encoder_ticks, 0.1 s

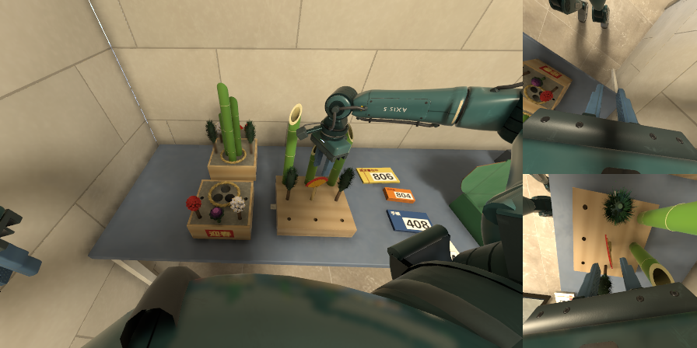R joints 100 68 -112 103 -89 77 -56, 435 -366 219, 0 0 -100, 100 -2 0, 36. L joints 100 71 -85 133 -77 98 -118, 320 259 345, 0 -1 -100, 1 100 -1, 24. Torso joints 487. Base. Head -22 46. Camera 104 -31 636, 64 -26 -72, -38 -93 0
3181,2827,775,3215,1034,2919,1416,36,3186,2855,1083,3559,1168,3165,711,24,487,0,0,2048,1797,2570

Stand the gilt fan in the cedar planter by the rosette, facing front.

3161,2825,770,3204,1025,2897,1426,33,3186,2855,1083,3559,1168,3166,711,24,487,0,0,2048,1797,2570
